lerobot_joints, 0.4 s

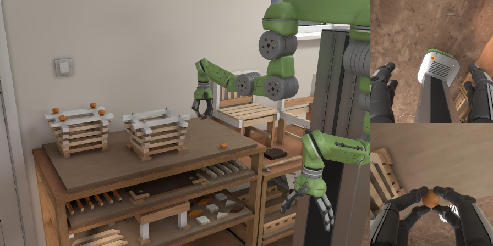R joints 83 -12 84 30 135 127 -113, 137 -638 180, 0 -1 -100, -97 26 0, 7, tips 19 -12 145, 18 11 146, -18 9 145, -18 -9 145. L joints -2 -34 13 129 127 139 -121, 264 190 89, 0 0 -100, 34 -94 0, 126, tips 18 74 147, 18 -74 147, -18 -74 147, -18 74 147. Torso joints 783. Base. Camera 1137 894 770, -48 -82 -33, -86 50 1
{"right_j1.pos": 82.6, "right_j2.pos": -12.2, "right_j3.pos": 83.7, "right_j4.pos": 30.3, "right_j5.pos": 135.0, "right_j6.pos": 126.6, "right_j7.pos": -112.7, "right_grip.pos": 6, "right_thumb_x.pos": 19.1, "right_thumb_y.pos": -12.3, "right_thumb_z.pos": 145.3, "right_index_x.pos": 18.4, "right_index_y.pos": 10.9, "right_index_z.pos": 145.9, "right_middle_x.pos": -18.4, "right_middle_y.pos": 8.8, "right_middle_z.pos": 145.2, "right_ring_x.pos": -18.4, "right_ring_y.pos": -9.4, "right_ring_z.pos": 145.4, "left_j1.pos": -2.1, "left_j2.pos": -33.5, "left_j3.pos": 13.2, "left_j4.pos": 128.7, "left_j5.pos": 126.8, "left_j6.pos": 138.9, "left_j7.pos": -120.9, "left_grip.pos": 100, "left_thumb_x.pos": 18.4, "left_thumb_y.pos": 74.0, "left_thumb_z.pos": 146.6, "left_index_x.pos": 18.4, "left_index_y.pos": -74.1, "left_index_z.pos": 146.5, "left_middle_x.pos": -18.4, "left_middle_y.pos": -74.1, "left_middle_z.pos": 146.5, "left_ring_x.pos": -18.4, "left_ring_y.pos": 74.1, "left_ring_z.pos": 146.5, "t1.pos": 782.6, "forward.pos": 0.0, "left.pos": 0.0, "turn_left.pos": 0.0}

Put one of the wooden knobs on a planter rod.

{"right_j1.pos": 76.5, "right_j2.pos": -15.1, "right_j3.pos": 87.5, "right_j4.pos": 35.6, "right_j5.pos": 127.6, "right_j6.pos": 137.9, "right_j7.pos": -131.4, "right_grip.pos": 0, "right_thumb_x.pos": 18.5, "right_thumb_y.pos": -5.4, "right_thumb_z.pos": 142.5, "right_index_x.pos": 18.4, "right_index_y.pos": -0.8, "right_index_z.pos": 140.8, "right_middle_x.pos": -18.4, "right_middle_y.pos": 0.6, "right_middle_z.pos": 141.9, "right_ring_x.pos": -18.4, "right_ring_y.pos": 1.9, "right_ring_z.pos": 140.7, "left_j1.pos": -2.1, "left_j2.pos": -33.8, "left_j3.pos": 13.9, "left_j4.pos": 128.7, "left_j5.pos": 126.3, "left_j6.pos": 139.7, "left_j7.pos": -121.4, "left_grip.pos": 100, "left_thumb_x.pos": 18.4, "left_thumb_y.pos": 74.0, "left_thumb_z.pos": 146.6, "left_index_x.pos": 18.4, "left_index_y.pos": -74.1, "left_index_z.pos": 146.5, "left_middle_x.pos": -18.4, "left_middle_y.pos": -74.1, "left_middle_z.pos": 146.5, "left_ring_x.pos": -18.4, "left_ring_y.pos": 74.1, "left_ring_z.pos": 146.5, "t1.pos": 780.2, "forward.pos": 0.0, "left.pos": -0.1, "turn_left.pos": 0.0}
